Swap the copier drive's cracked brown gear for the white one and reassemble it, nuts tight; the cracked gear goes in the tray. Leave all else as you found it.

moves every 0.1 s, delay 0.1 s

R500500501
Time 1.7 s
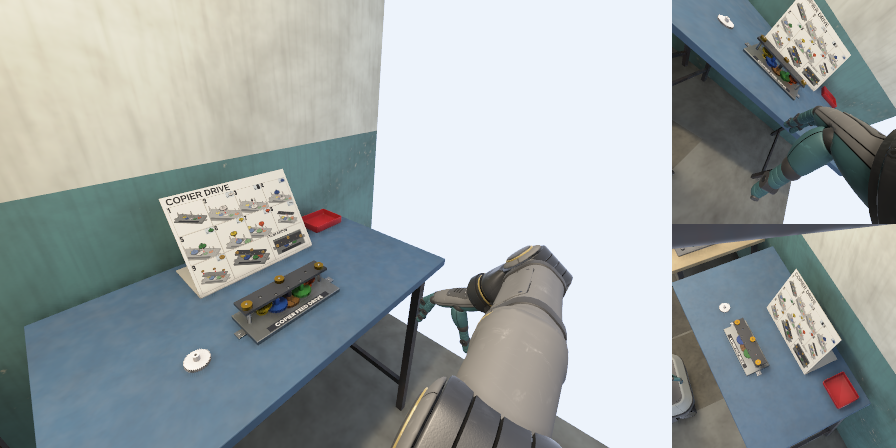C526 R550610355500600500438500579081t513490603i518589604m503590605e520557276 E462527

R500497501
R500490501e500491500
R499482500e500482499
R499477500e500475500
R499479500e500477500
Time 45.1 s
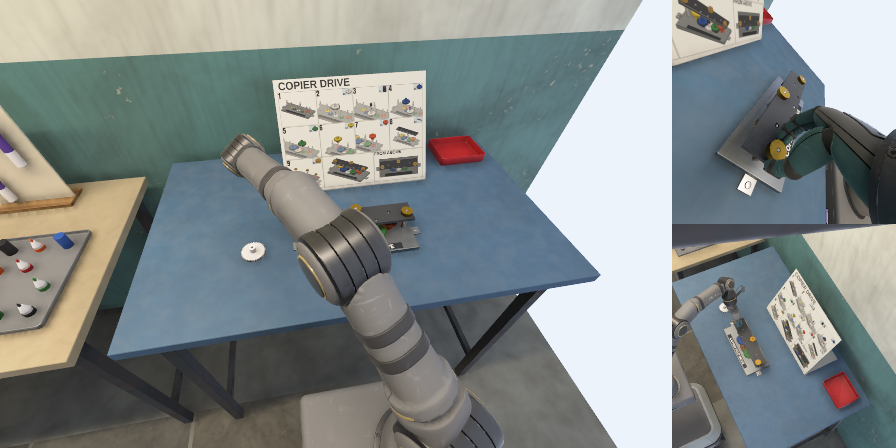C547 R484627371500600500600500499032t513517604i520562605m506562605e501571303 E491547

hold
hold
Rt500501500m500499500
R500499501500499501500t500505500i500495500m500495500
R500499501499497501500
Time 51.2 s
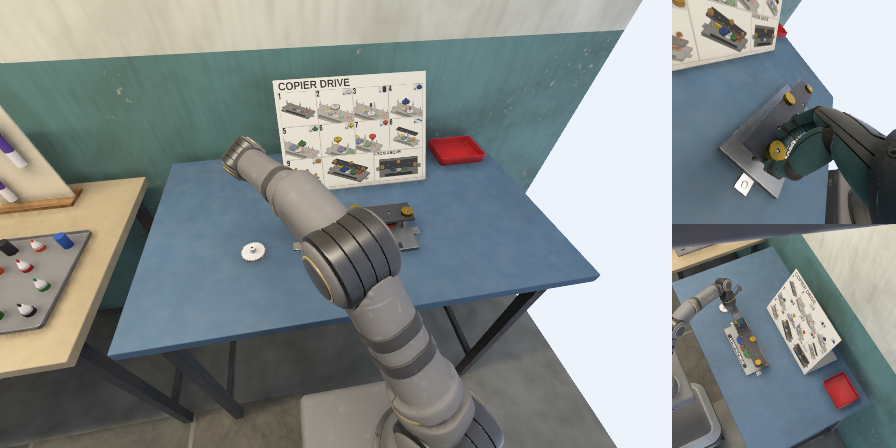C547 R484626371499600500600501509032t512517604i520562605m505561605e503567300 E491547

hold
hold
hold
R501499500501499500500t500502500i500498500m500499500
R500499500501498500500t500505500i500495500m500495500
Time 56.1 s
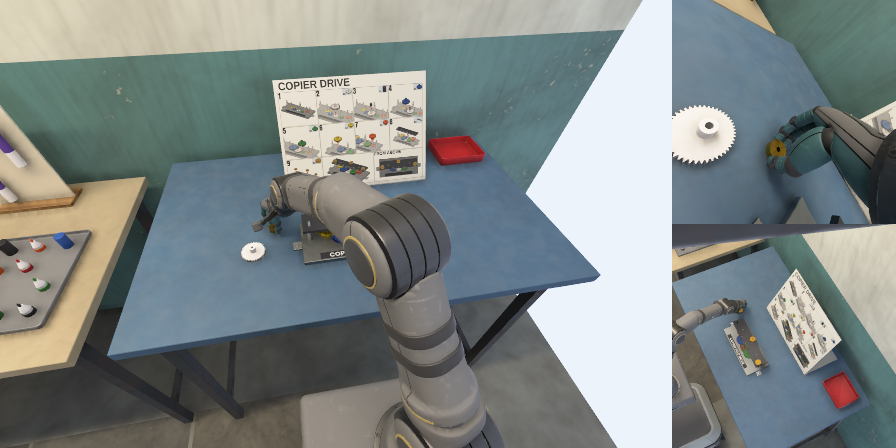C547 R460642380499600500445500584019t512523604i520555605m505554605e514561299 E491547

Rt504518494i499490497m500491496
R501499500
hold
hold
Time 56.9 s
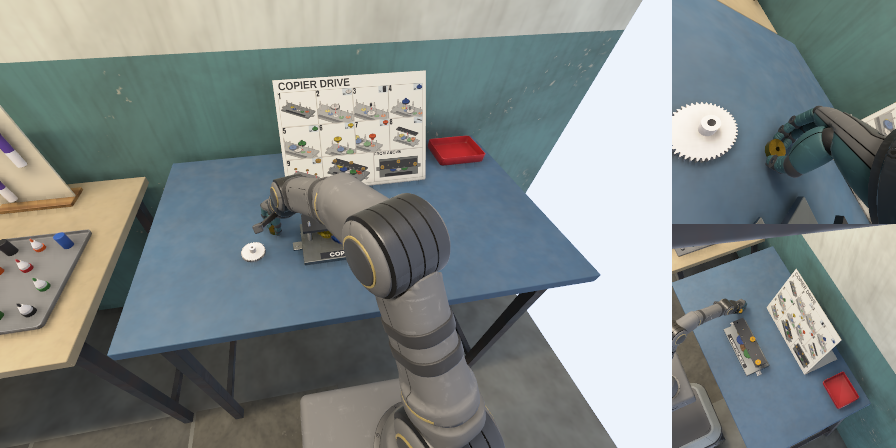C547 R461643380500600500444500583020t513522604i521556606m505554605e514561300 E491547

Rt500499500i500502500m500502500
R501496501t500498500i500502500m500502500
R501487500t500495500i500506500m500506500
R501474500t500494500m500506500
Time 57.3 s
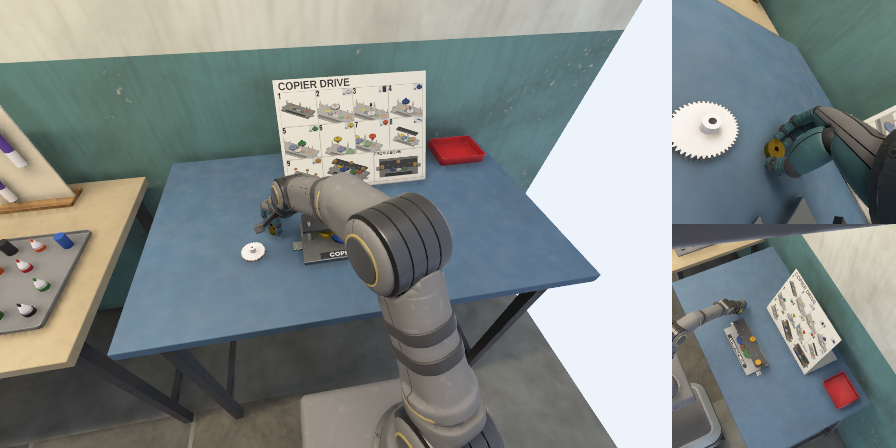C547 R460642380500600500443500582024t513520604i521558606m505557605e515561300 E491547

R504458500t500496500i499504500m500505500
R509446501
R524449502
R538460502500501500500
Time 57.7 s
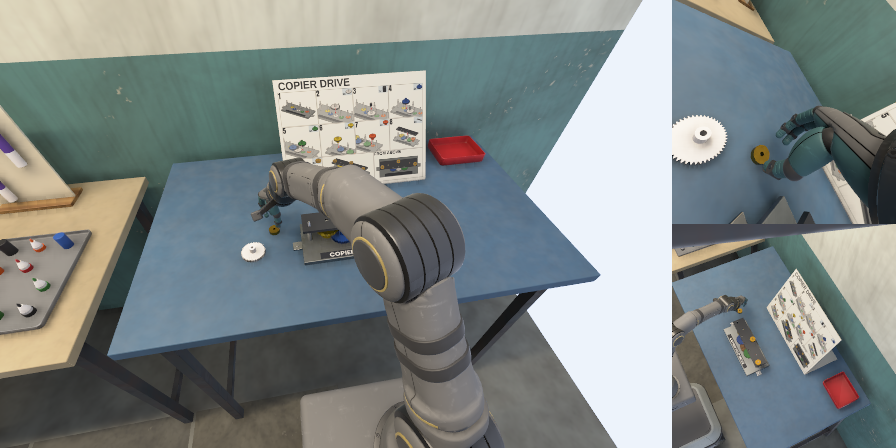C547 R461631380500600501443499582035t513515604i520563606m505563605e517559296 E491547

R547476503500509500500
R547487503499520500500
R541494502499532500500
R535497502499540500500
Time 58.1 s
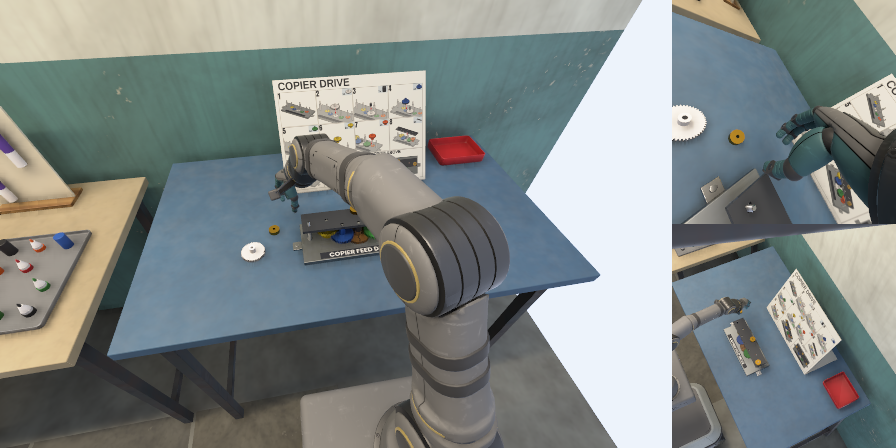C547 R474621381500600501449499586035t513515604i520563606m505563605e523555291 E491547

R530497502500544500500
R528496502500545500500
R526496502500546500500
R525495502500546500500
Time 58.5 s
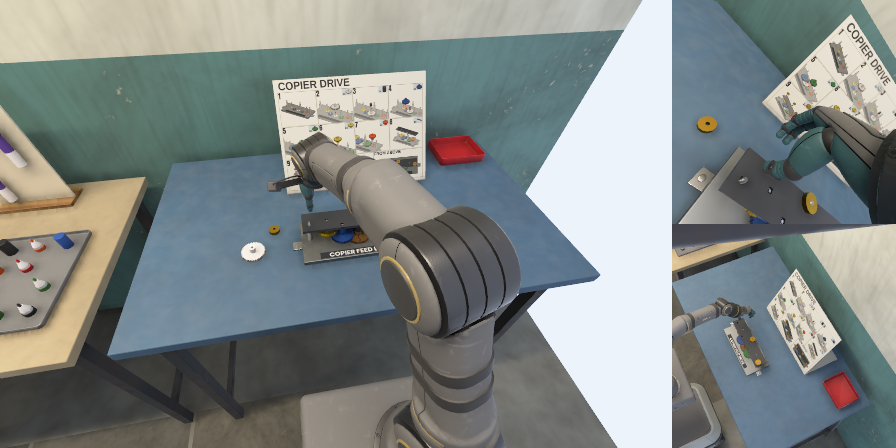C547 R485620381499600500494500600035t513515604i520563606m505563605e521553286 E491547

R524496502500547499500
R523496502500546499500
R523496502500546499500
R523496502500546500500
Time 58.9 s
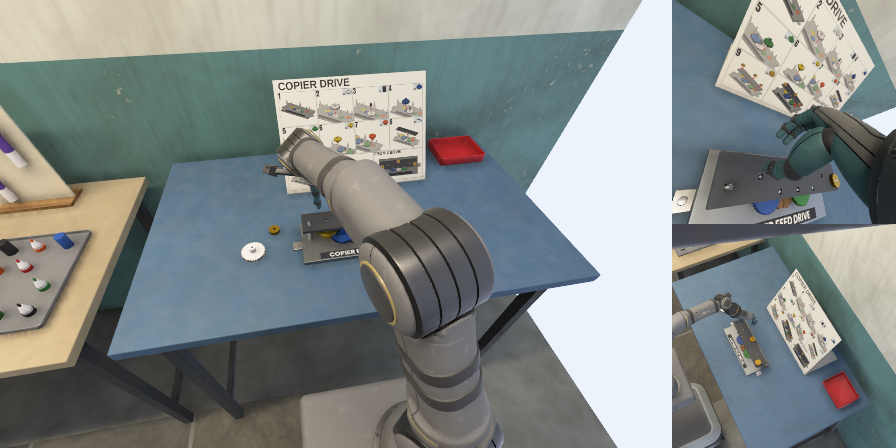C547 R493618382499600500545501589035t513515604i520563606m505563605e517555287 E491547

R523496502500546500500
R523497502500546500500
R524498502500546500500
R525500502500546500500
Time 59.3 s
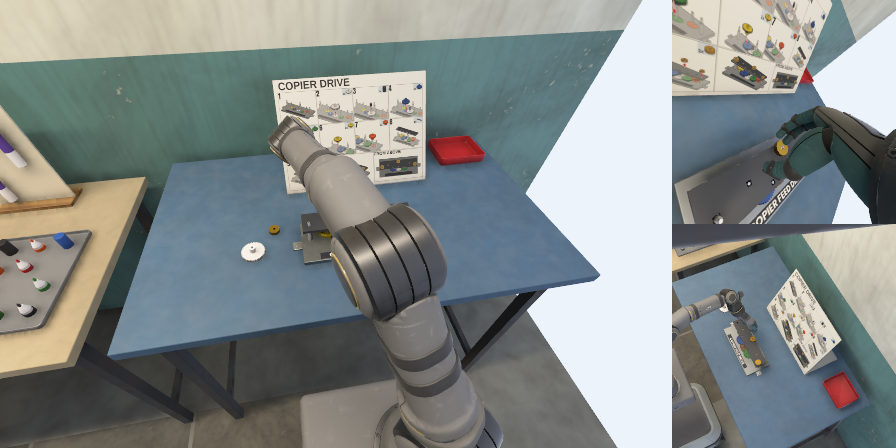C547 R501617382499600500584501555035t513515604i520563606m505563605e510560294 E491547

R526503501500546500500
R525508501499546500500
R519516501499545500500
R512524501499542500500
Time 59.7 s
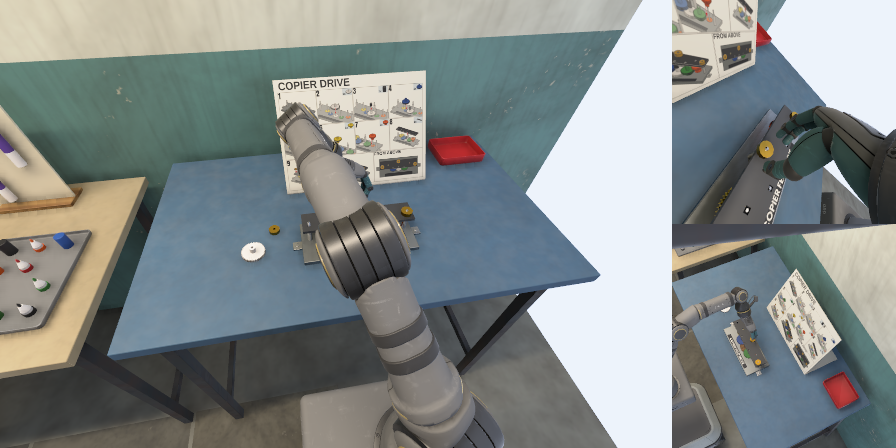C547 R509618383499600501600501505035t513515604i520563606m505563605e506568303 E491547

R506526501499530500500
R503523500
R501514500
R500507500500501500500
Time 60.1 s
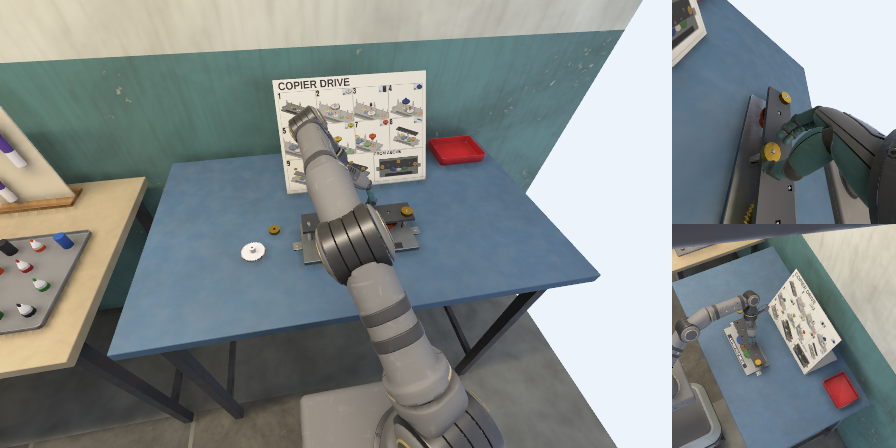C547 R512625383500600500594500467035t513515604i520563606m505563605e506578313 E491547

R500502500
hold
hold
R501500500500499500500t500503500i500496500m500497500
R501500500500497500500t500506500i500494500m500495500
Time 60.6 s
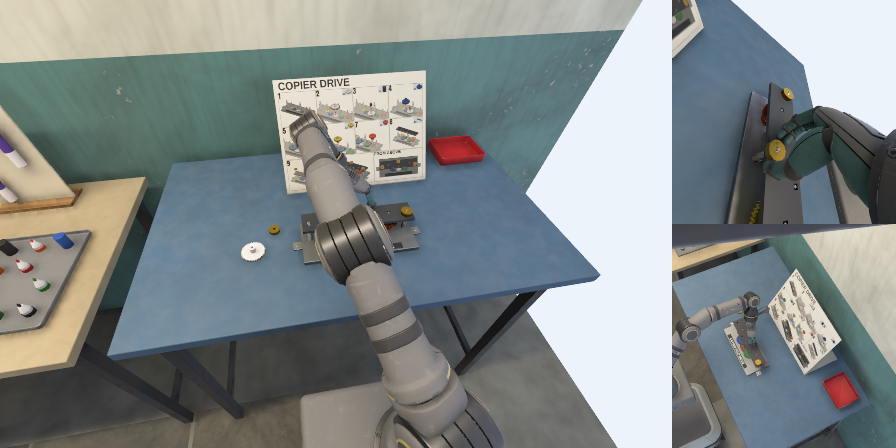C547 R512627383500600500594500466035t513515604i520563606m505563605e506578313 E491547

R501500500500494500500i500494500m500495500
R500499500500490500500t500505500i500494500m500495500
R500499500500483500500t500504500i500495500m500495500
R500499500500474500500t499500500i500498500m500498500
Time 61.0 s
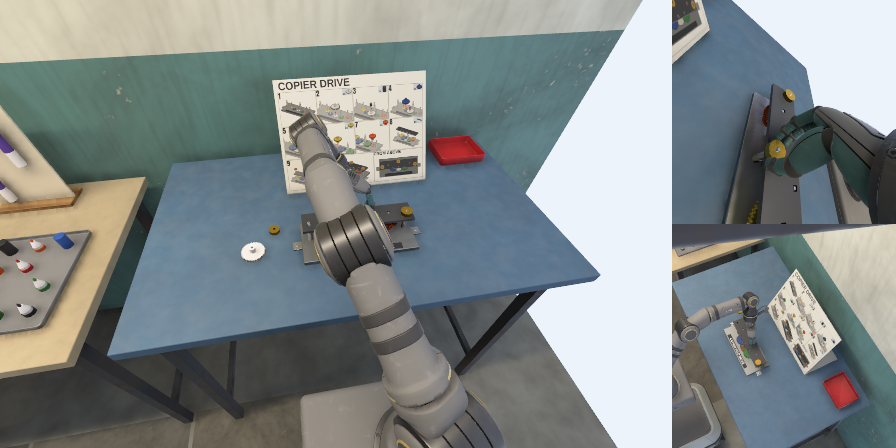C547 R512627383500600500596500471024t513520605i520557606m505558605e505577312 E491547

R500499500501458500500t500506499i499496499m500498499
R500500500501444500500t501514496i499492497m500495497
R500499499501433500500t501519494i499490496m500492496
R501499498500428500500i499491497
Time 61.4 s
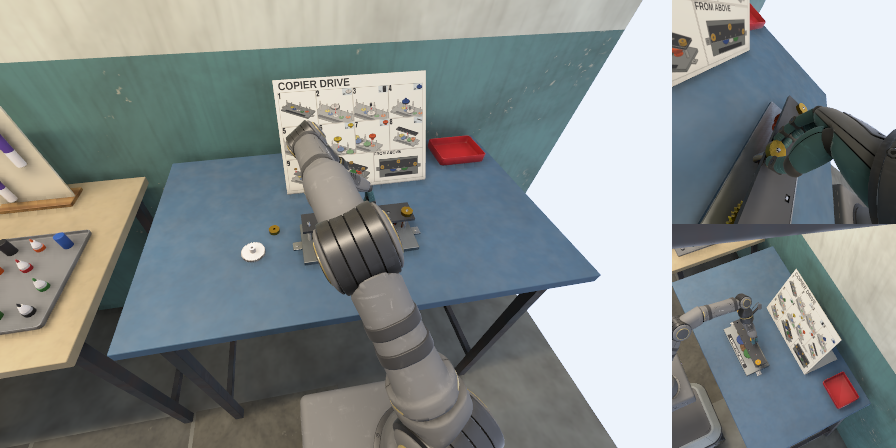C547 R512627383500600500599500510021t514522604i520555605m505556605e506567302 E491547

R502498499500426500500t499518494i499490497m500491497
R502498499500427500500
R502498500500432500500
R502498501501437500500
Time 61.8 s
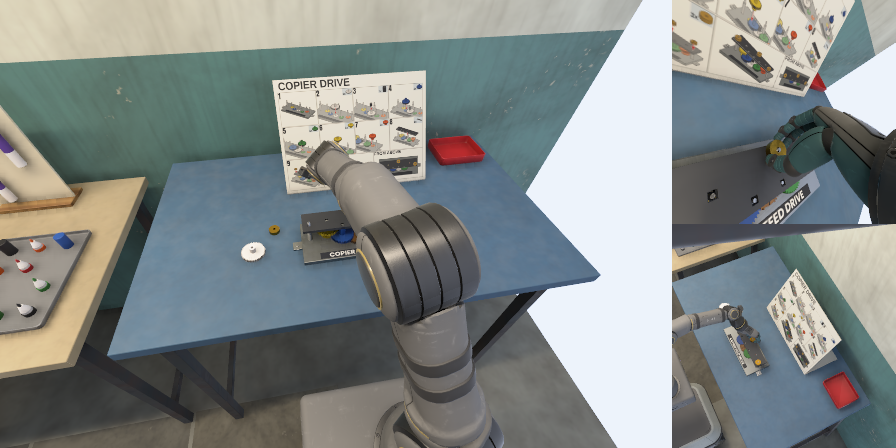C547 R511627383500600499560501580019t515524604i521554605m506556605e518555289 E491547

R502498502501442500500e530494494
R502498502501445500500
R502498503501447500500e529501509
R502498502501444501500
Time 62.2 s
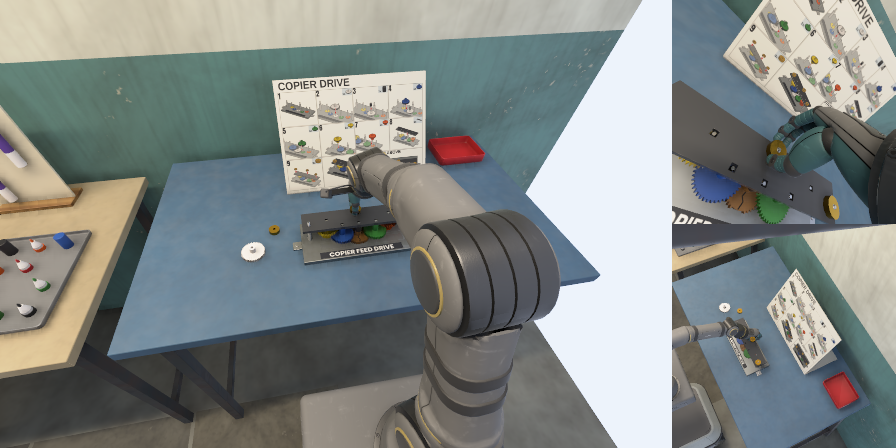C547 R511627383500600499495501600019t514524604i521554605m506556605e528552285 E491547

R502498502501439501500e533509525
R502498501501433502500
R502498501501429502500
R502498501500427502500
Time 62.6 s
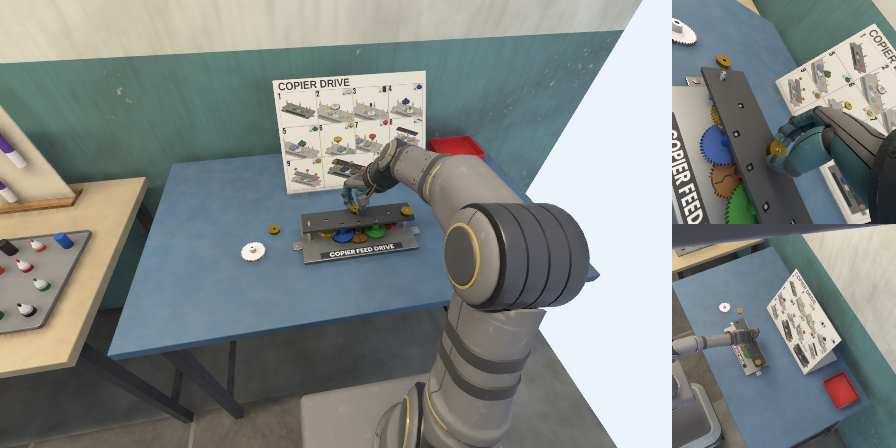C547 R511627383502600499442502581019t514523604i521554605m506556605e538554292 E491547

R502499501500426502500
R502499501500426501500
R501499501500426501500
R501499500499439501500
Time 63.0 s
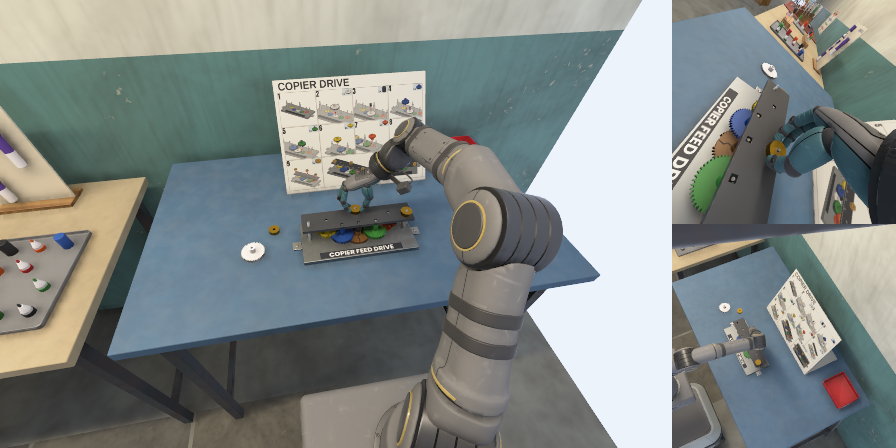C547 R511627383500600501400500502019t514523604i521554605m506555605e545566309 E491547

R501499500499462500500
R501499500499483500500
hold
hold
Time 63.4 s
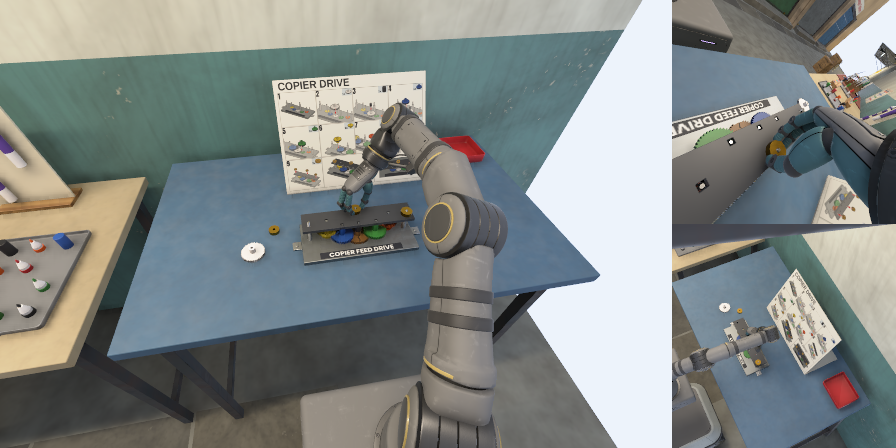C547 R511627383500600501413500451019t514523604i521554605m506555605e543579320 E491547

Rt499512497i498494499m499494498
Rt499509498i499496499m499496499
R500499500500503500500t500503499i500498499m500498499
R500499501500507500500t501500500i501500500m501500500
R500499501500517500500t500499500i500501500m501501500
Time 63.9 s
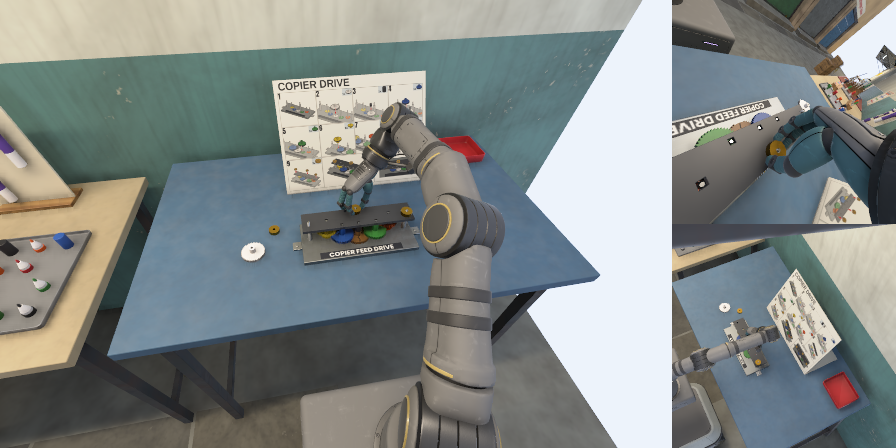C547 R511627383500600500413500451021t514522604i521554605m505556605e543579321 E491547

R501499500500528500500t500499500i500502500m500502500
R501499500500545500500t500498500i500502500m500502500
R502499499500559500500t500496500i500505500m500505500
R501499499500568501500t499497500i499506500m500504500
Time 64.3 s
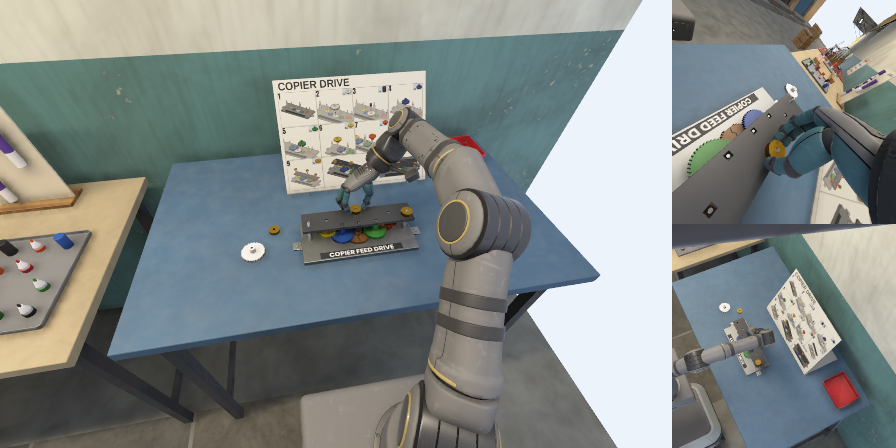C547 R511627383500600500401500484026t514520604i521557605m506558605e545572315 E491547

R500499499500572501500i499504500
R499499500500573500500m499501500
R499499502500572500500
R500499502500567500500
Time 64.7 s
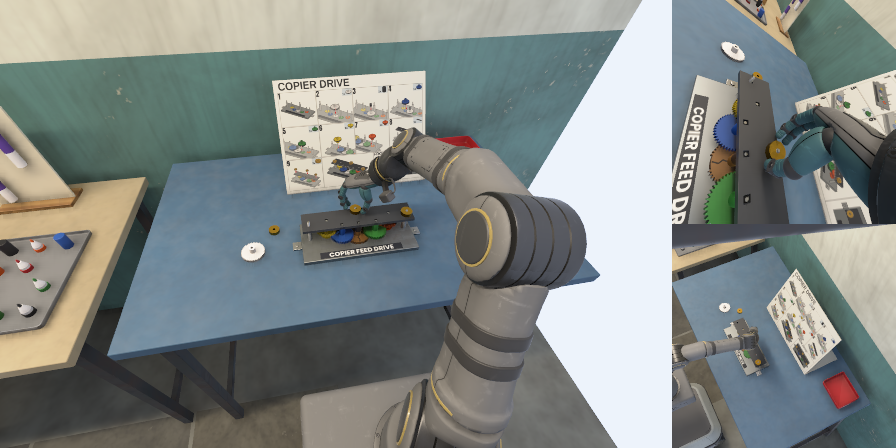C547 R511627383500600499420501560032t513517604i520562605m506562605e542557297 E491547

R500499502501560500500e471489472
R500499502501555500500
R499499501501552500500e472497487
R500499501500552500500
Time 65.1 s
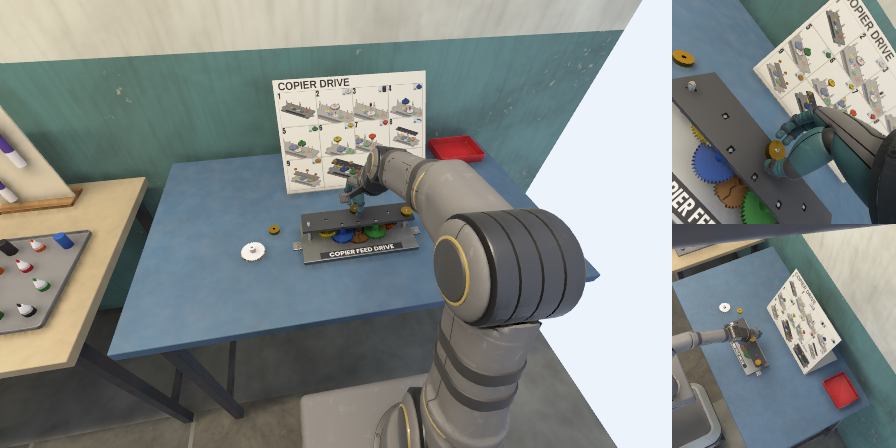C547 R511627383500600499477501597032t513517604i520562605m505562605e533552287 E491547

R500500501500555500500e470503501
R501500501500562499500
R501500501501568498500
R501499501501572498500
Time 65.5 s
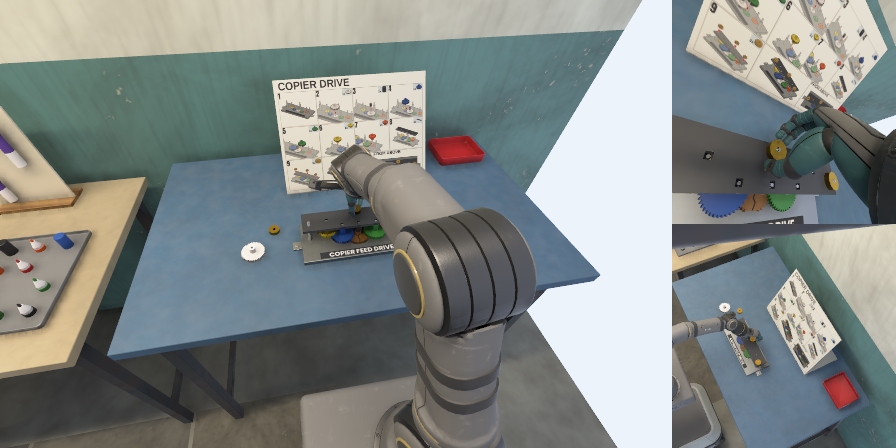C547 R511627383498600499540502592032t513517604i520562605m505562605e524553286 E491547

R501500500500574498500
R500501500499574498500
R500501500499574499500
R500501500499573499500
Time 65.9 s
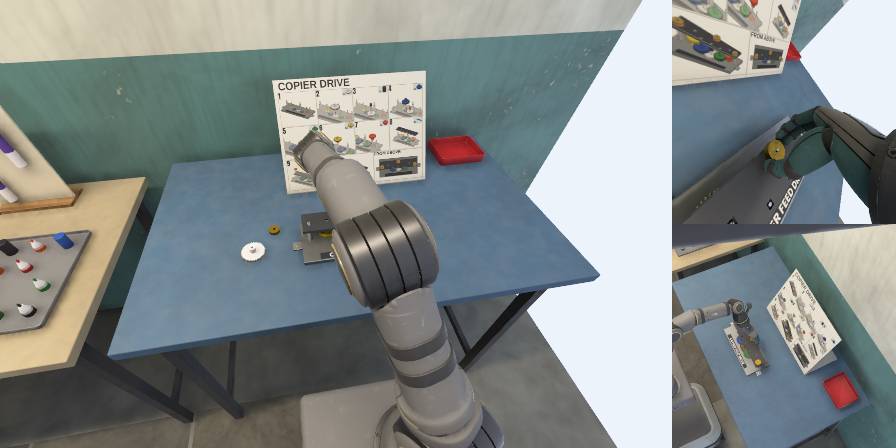C547 R512627383499600500595501531032t513517604i520562605m505562605e511561296 E491547

R501501500499562499500
R500501499499540499500
hold
hold
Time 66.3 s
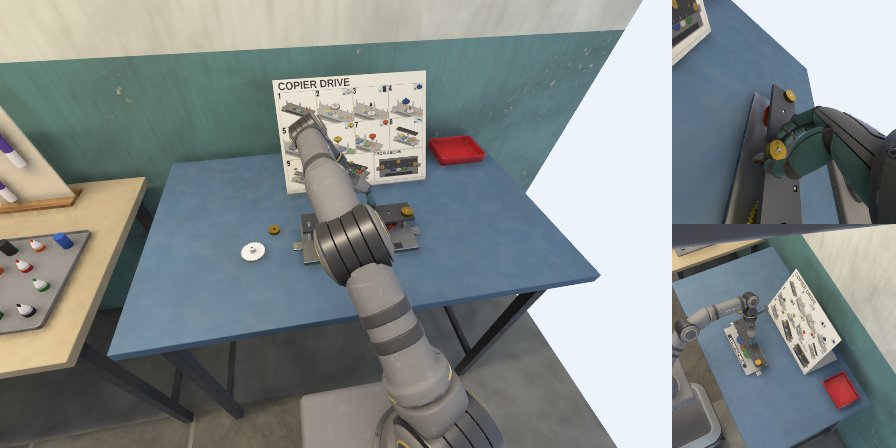C547 R511627383500600500595500468032t513517604i520562605m505562605e505577312 E491547

R501500500
hold
Rt500502500i500497500m500498500
R501500500500499501500t500505500i500495500m500495500
R501499500500498501500i500495500
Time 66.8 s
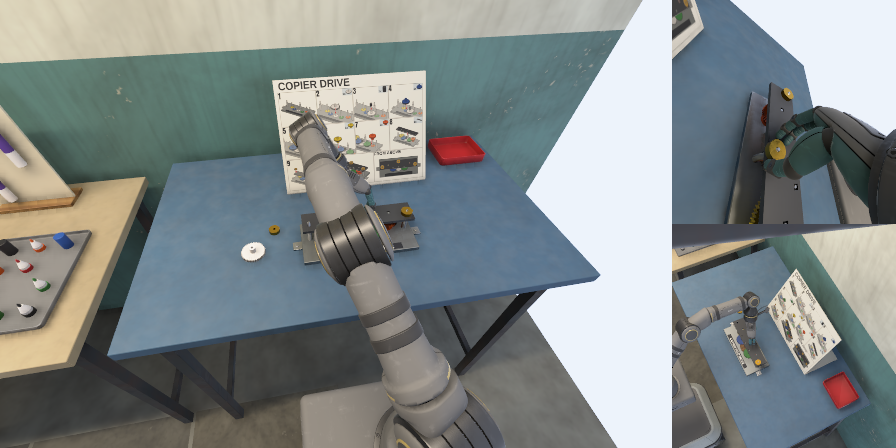C547 R512627383500600500594500466031t513518604i520561605m505562605e505578313 E491547

R501499500500495501500t499505500i500495500m500495500
R501500501500491500500t499500500i500497500
R501500500500484500500t500505499i499498499m500498499
R500500500500475500500t501510497i499496498m500497498
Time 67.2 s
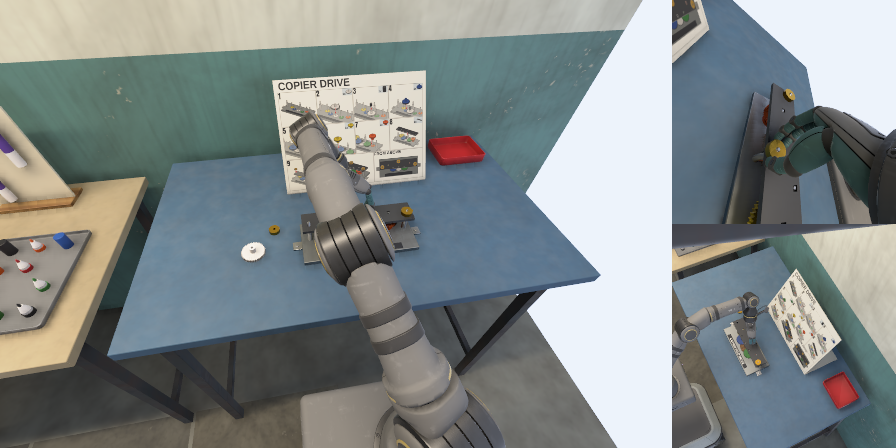C547 R512627383499600500595501470023t513521605i520556606m505556605e505577312 E491547

R500499500500460500500t501514496i499495498m500496498
R500499499500445500500t500514496m500495498
R501499499501433500500t499514496i499494499
R501498499501428500500t499515496i499493499m500494498
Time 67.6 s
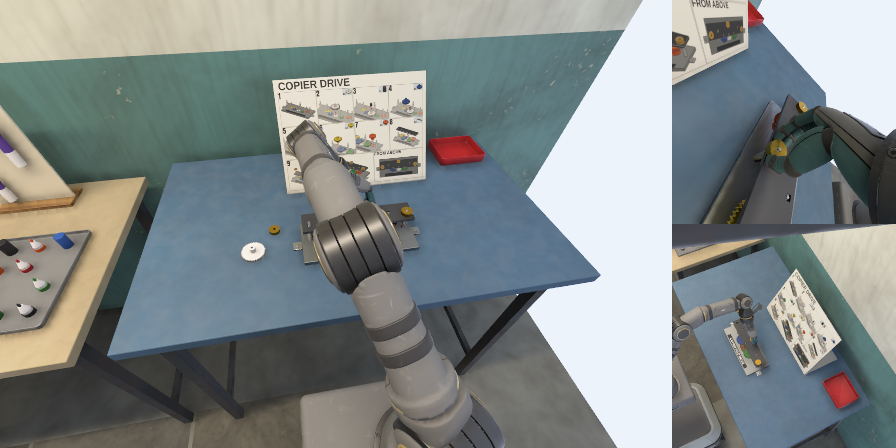C547 R512627383499600500600501508020t514523604i520555605m505556605e507568303 E491547

R502498499501427500500t499516495i499492498m500493498
R502498500500427500500t499518494i499491497m500492497
R502498501500431500500i499490497m500491497
R502498502500437500500
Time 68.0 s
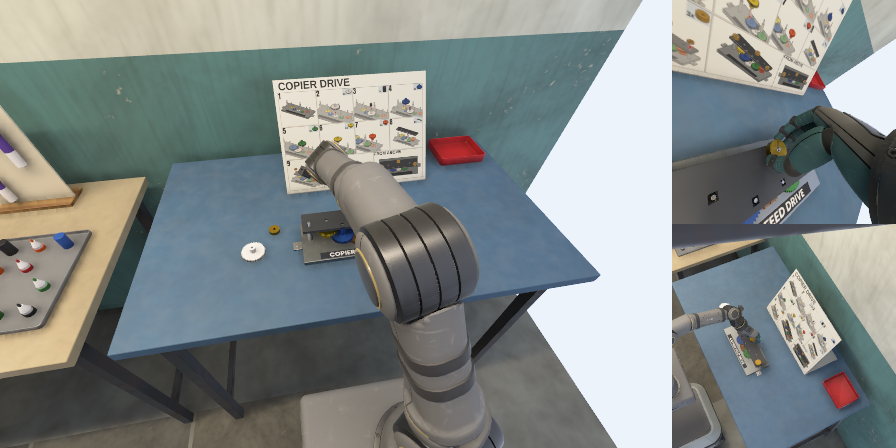C547 R511627383499600499562501579020t514523604i520555605m505556605e518555289 E491547

R502498502501442501500
R502498502501445501500e529497501
R502497503501447501500
R502498502501445500500e532504516
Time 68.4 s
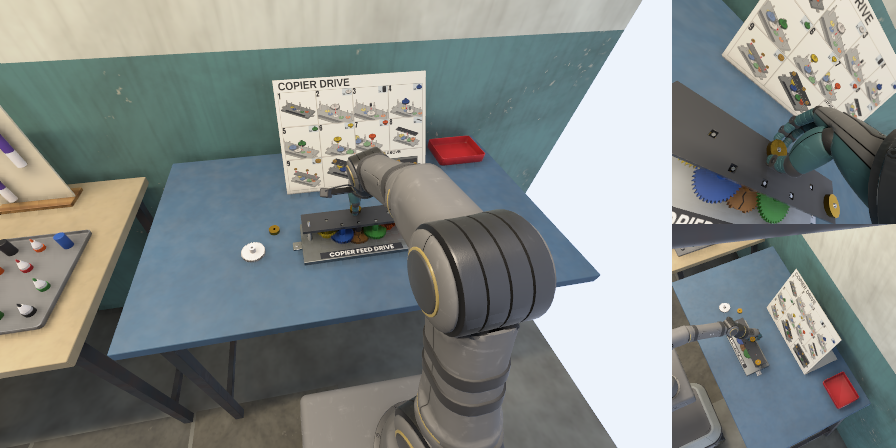C547 R511627383500600499496501600019t513523604i520555605m505556605e528552285 E491547

R501498502501439501500
R502498501501434502500
R502498501500429503500
R502498501500427503500
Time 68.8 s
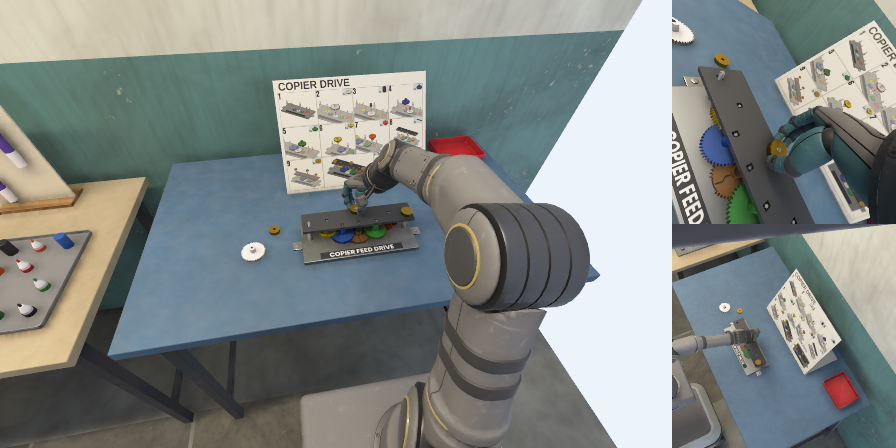C547 R511628383502600499436502577019t513523604i520554605m505556605e538554292 E491547

R502499501500426502500
R501499501500426502500
R501499501500427501500
R501499501499437501500
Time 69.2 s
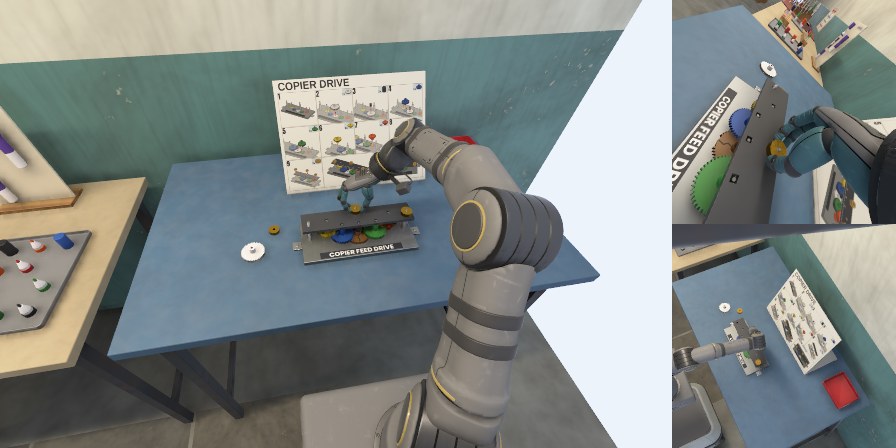C547 R511627383501600501400501504019t513523604i520554605m505555605e545565308 E491547

R501499500499459501500
hold
hold
hold
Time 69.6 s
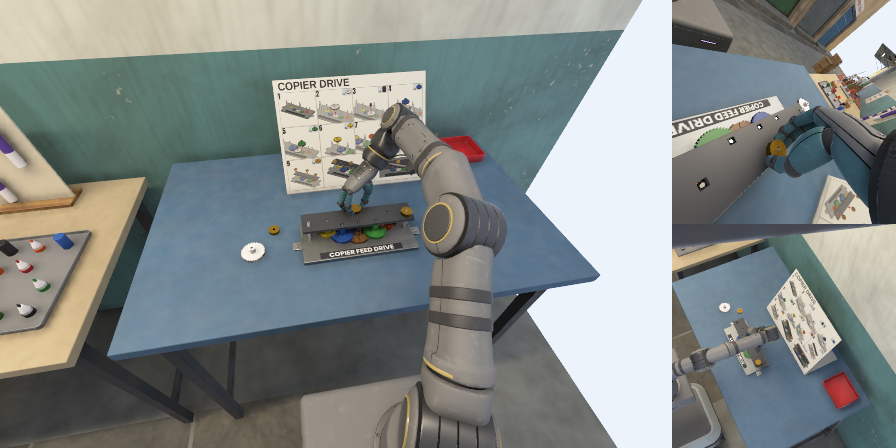C547 R512627383500600500413500450019t513523604i520554605m506555605e543579321 E491547

hold
hold
R500499500
R499498500
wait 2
R499498500500503500500t500515496i499494499m499493498
R500498500500507500500t500506499i499498499m500497499
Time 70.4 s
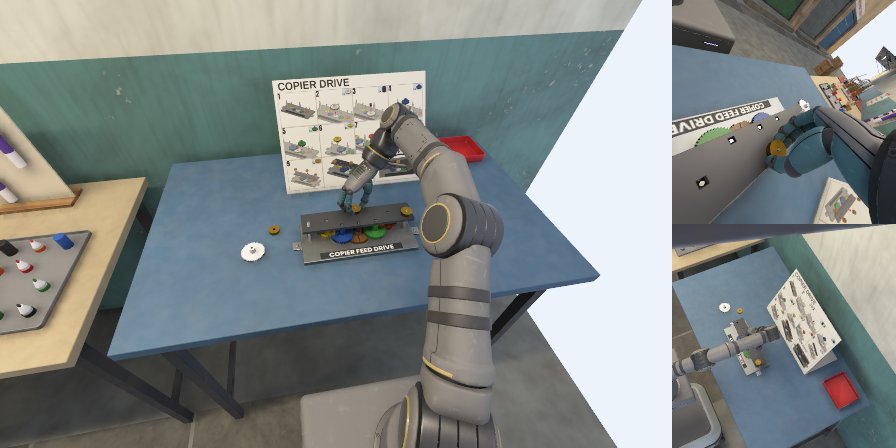C547 R511627383500600500413500450019t513523604i520554605m506555605e542579321 E491547

R500498500500517500500t500499500i500501500m500501500
R500498500500528500500t500499500
R501498500500545500500t500499500i500502500m500502500
R501499499500559500500t500499500i500502500m500502500
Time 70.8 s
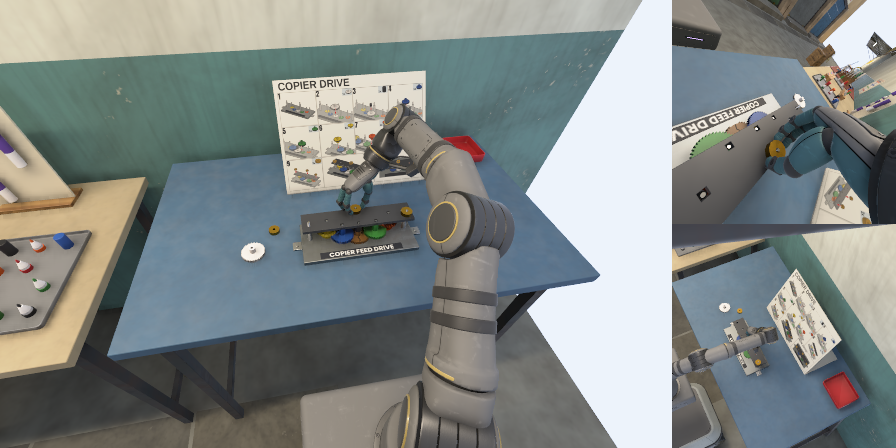C547 R511627383500600500409500459023t513521605i520555605m505556605e544575318 E491547

R501499499500568500500t500497500i500505500m500504500
R500499499500572500500t500496500m500504500
R499499500500573500500
R499499501500572500500t500499500
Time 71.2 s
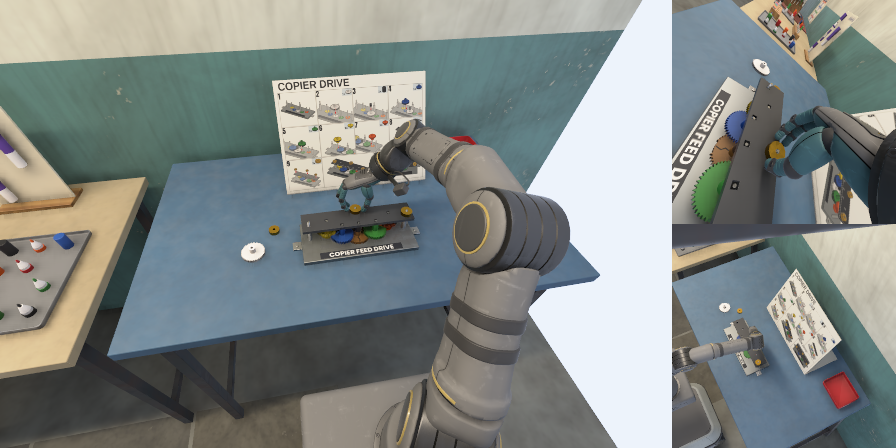C547 R511627383500600500406500533030t513518605i521560605m505560605e544560302 E491547

R500499502500567500500i499501500
R500499502500560500500
R500499502501555500500e472494481
R500499502501552500500
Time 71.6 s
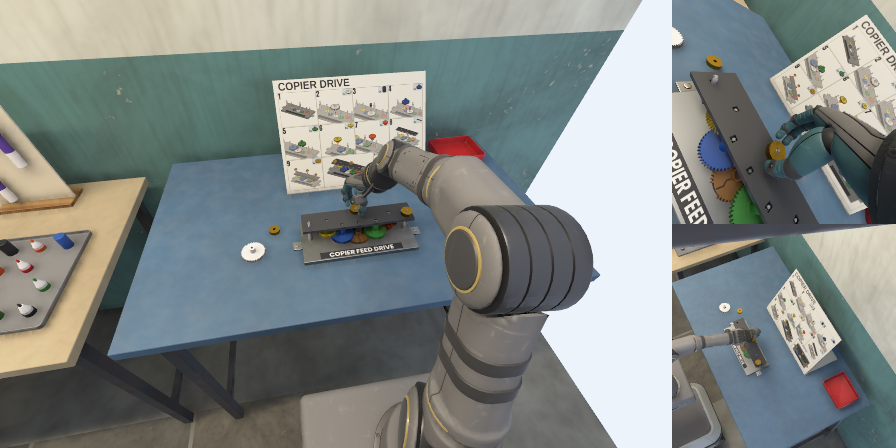C547 R511627383500600499456501590032t513517605i520562605m505562605e535553288 E491547

R500499501501552500500e471500493
R501499501500555500500
R501500500500562499500
R501500500500568498500
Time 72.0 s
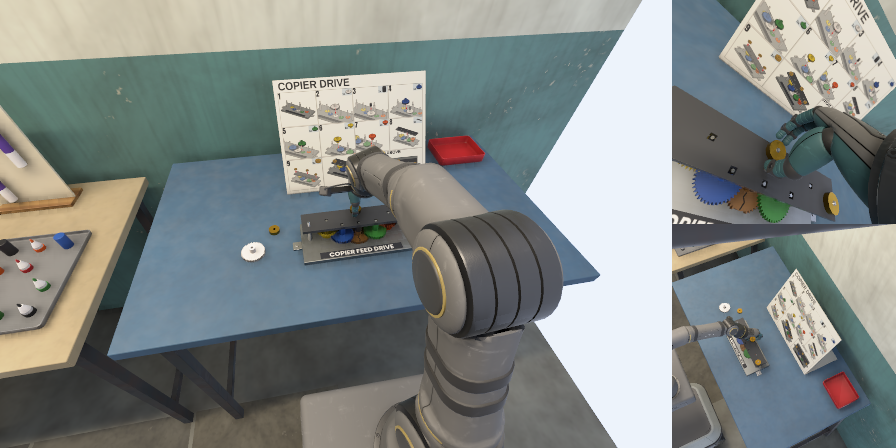C547 R511627383498600499514501599032t513517605i520562605m505562605e527552285 E491547

R500500501500573497500
R500500501500574497500
R500501501500574498500
R501501500500573498500
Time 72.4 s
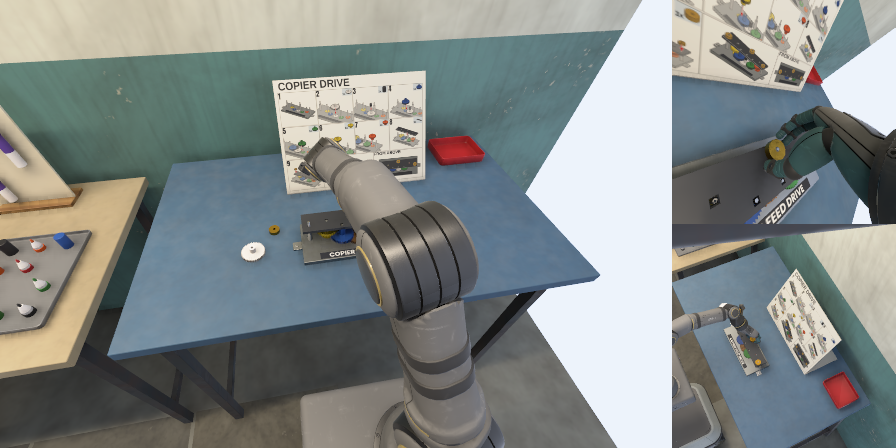C547 R511627383498600500580502560032t513517605i520562605m505562605e515558293 E491547

R501501500499573499500
R501501500499562500500
R500501500499540500500
hold
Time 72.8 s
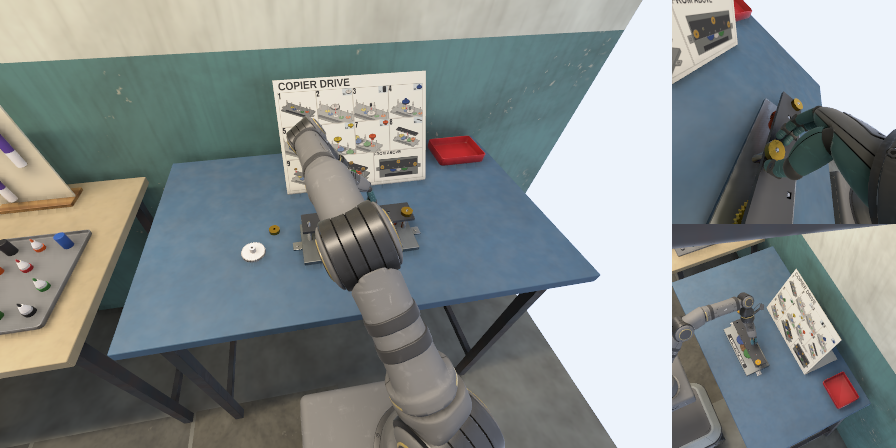C547 R511627383499600501598501482032t513517605i520562605m505562605e506573309 E491547

hold
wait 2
R501500500500500500500
Rt500503500i500498500m500498500
Rt500506500i500495500m500495500
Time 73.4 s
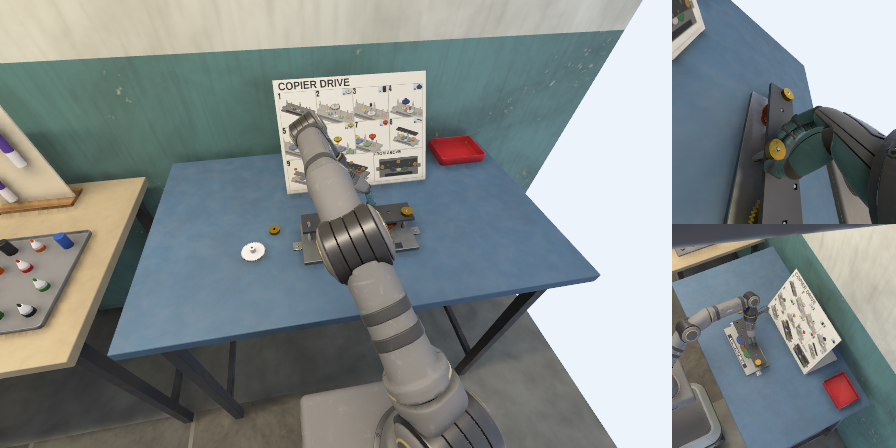C547 R511627383500600500594500466032t513517605i520562605m505562605e506578313 E491547

R501500500500498500500m500495500
R501500500500495500500t500505500i500495500m500495500
R501500500500491500500t500499500i500495500m500495500
R501500500500484500500t500504499i500499500m500499499
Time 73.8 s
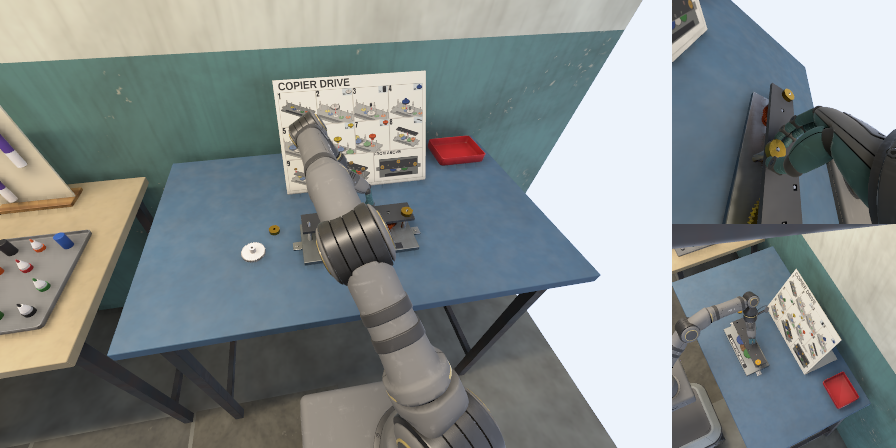C547 R511627383500600500595500469023t513521605i520557605m505557606e506577313 E491547

R500500500500475500500t501512497i500497499m500496498
R500499500500460500500t501519494i499494498m500494497
R500499499500445500500t501519494i499492498m500492497
R501499499500433500500t500519494i499491497m499491497
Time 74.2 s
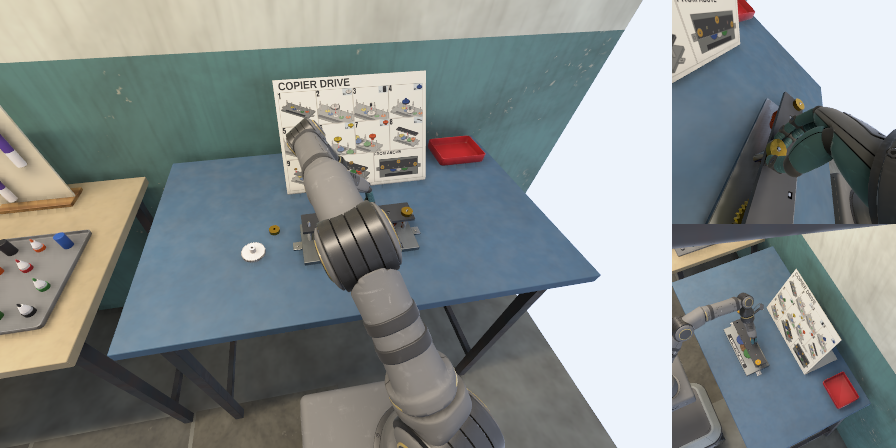C547 R511627383500600500600500500020t514523604i520556605m506556605e506571307 E491547

R502498499500428500500
R502498499500427500500
R502498500501427500500
R502498500501432501500
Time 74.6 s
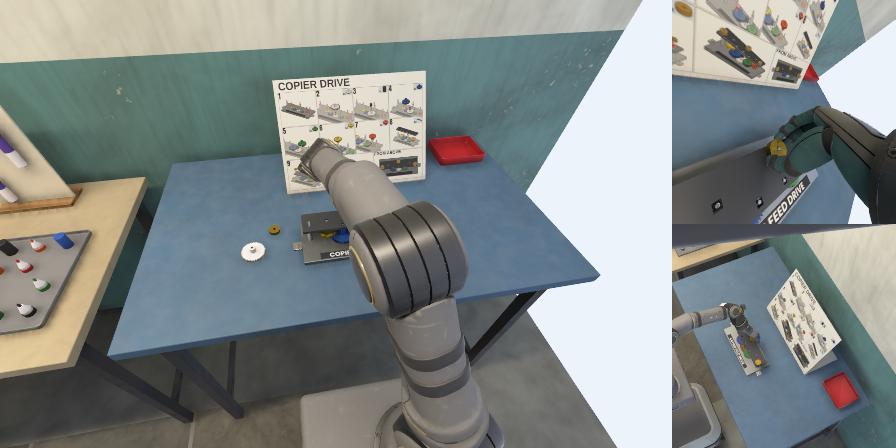C547 R511627383500600499569501572020t514523604i520555605m505555605e515557292 E491547

R502498501500437501500
R502498502500442501500
R502498503501445500500e527498501
R501498503501447500500
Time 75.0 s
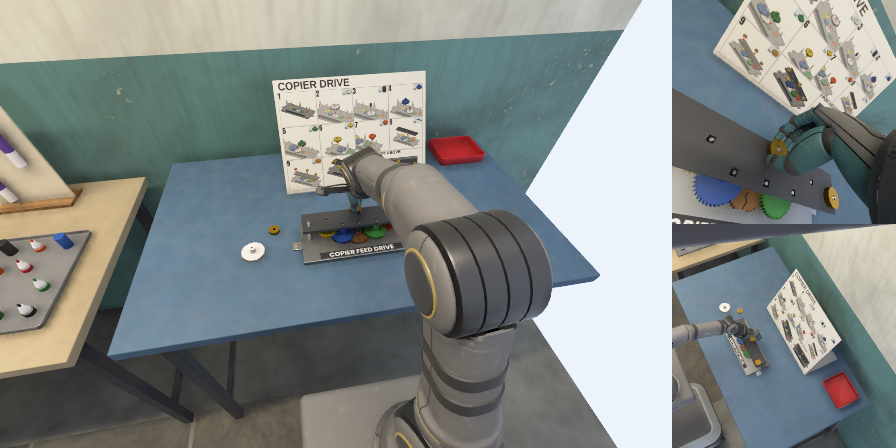C547 R511627383500600498504502600019t514524604i520556605m504556605e526552285 E491547

R501498502501445501500e531504516
R501498502500440501500
R501498501500434502500
R501498501500429503500
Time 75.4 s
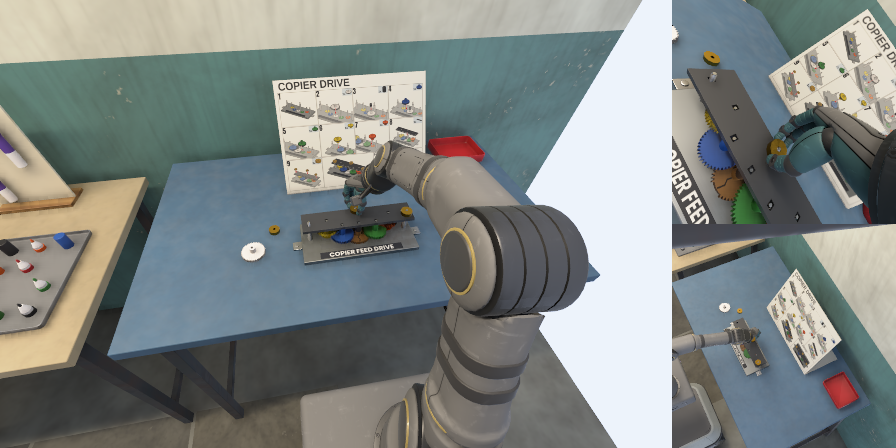C547 R511627383502600499444502583019t514524604i520555605m504556605e535553289 E491547

R501498501500427503500t499518494
R501499501500426503500
R501499501500426502500
R500499501500426501500
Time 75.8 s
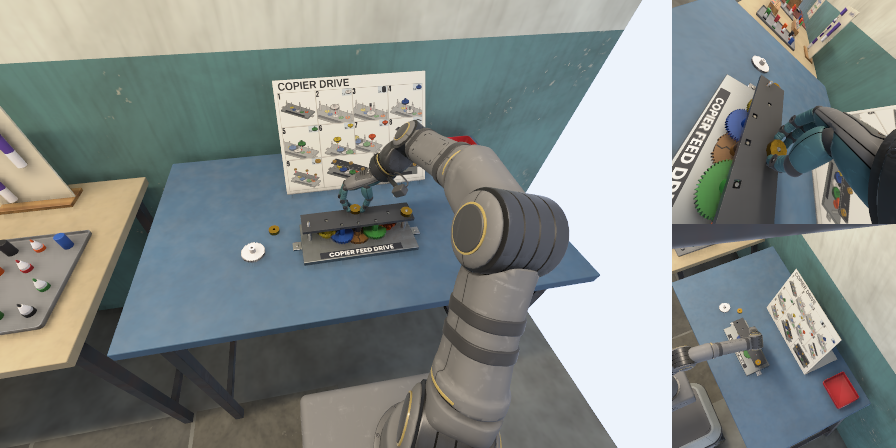C547 R511627383501600500401501515019t513524604i520555605m504556605e544561303 E491547

R500499500499437501500
R500499500499460501500
hold
R500499499499495500500
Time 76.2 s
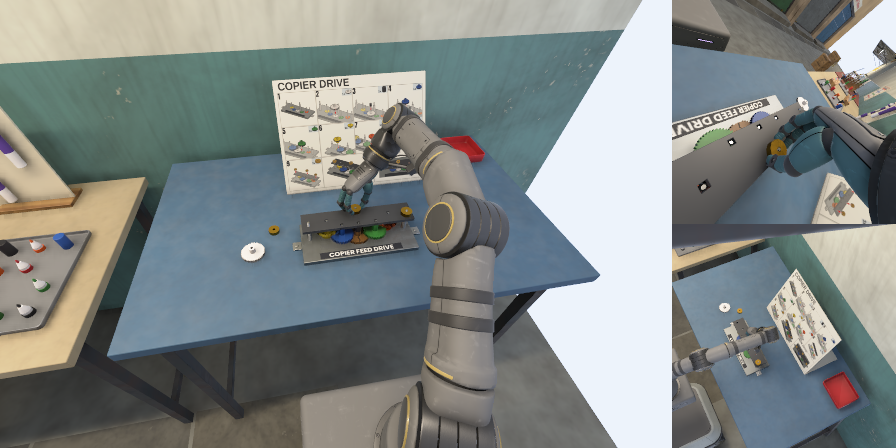C547 R512627383500600501412500452019t513524604i520555605m504556605e543578320 E491547

hold
hold
R500499500499503500500t499515495i499494498m500493497
R500499500499507500500t500506499i499498500m500497499
